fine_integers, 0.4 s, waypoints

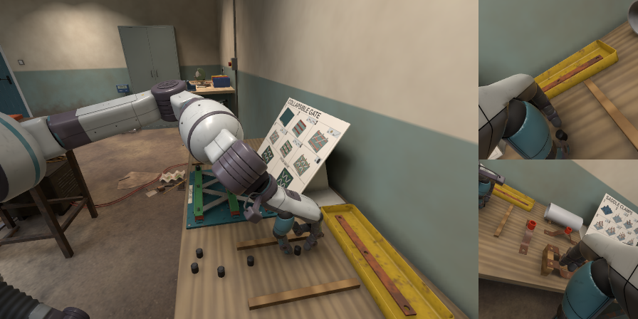R 629 -171 171, 0 0 -100, 100 0 0, 119, tips 21 -14 152, 30 130 154, 6 130 155. L 892 188 17, 7 2 -100, -94 -33 -7, 14, tips 22 -34 153, 23 -82 155, 9 -55 93. Camera 826 -196 424, -16 89 -43, 99 17 -2
62908,-17110,17149,-22211,-22210,2,11900,2128,-1356,15191,2995,12958,15361,574,13026,15452,89192,18816,1700,-25149,17855,-667,1362,2166,-3433,15288,2337,-8200,15513,859,-5470,9289

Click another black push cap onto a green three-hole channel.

62932,-17064,17123,-22201,-22213,7,11900,2125,-1353,15192,2996,12954,15362,572,13023,15453,89195,18717,1810,-25139,17885,-687,538,2169,-4013,15339,2436,-7411,15521,857,-5474,9304
